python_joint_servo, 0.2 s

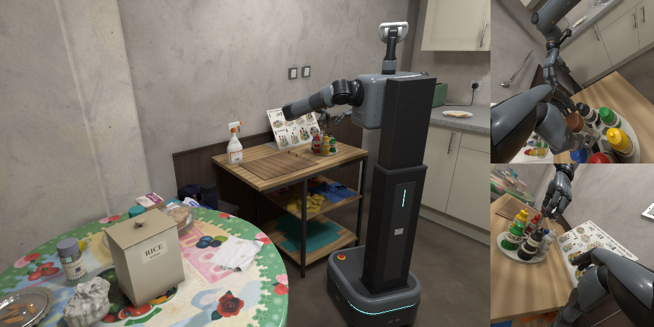R joints 55 26 -22 38 92 -72 -78, 707 -160 135, 7 28 -96, 26 92 29, 96, tips 17 -13 122, 29 106 123, 6 107 125, -18 107 121. L joints 46 50 -53 106 68 -56 -3, 578 62 184, 0 1 -100, -50 87 1, 45, tips 17 -16 123, 26 -77 125, 6 -77 124, -13 -41 65. Torso joints 744. Base. Camera -1325 985 762, 91 -18 -37, -21 -98 -5
right.servo_j([0.962, 0.455, -0.383, 0.668, 1.607, -1.256, -1.355])
right.gripper.move(0.096)
right.move_thumb(0.017, -0.013, 0.122)
right.move_index(0.029, 0.106, 0.123)
right.move_middle(0.006, 0.107, 0.125)
right.move_ring(-0.018, 0.107, 0.121)
left.servo_j([0.809, 0.869, -0.922, 1.845, 1.190, -0.979, -0.050])
left.gripper.move(0.045)
left.move_thumb(0.017, -0.016, 0.123)
left.move_index(0.026, -0.077, 0.125)
left.move_middle(0.006, -0.077, 0.124)
left.move_ring(-0.013, -0.041, 0.065)
torso.move(0.744)
base.move(0.000, 0.000, 0.000)

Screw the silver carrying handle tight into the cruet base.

right.servo_j([0.963, 0.455, -0.383, 0.665, 1.608, -1.256, -1.357])
right.gripper.move(0.095)
left.servo_j([0.722, 0.823, -0.930, 1.938, 0.732, -1.073, 0.575])
left.gripper.move(0.044)
left.move_index(0.026, -0.076, 0.124)
left.move_ring(-0.013, -0.041, 0.066)
base.move(0.000, 0.000, -0.001)
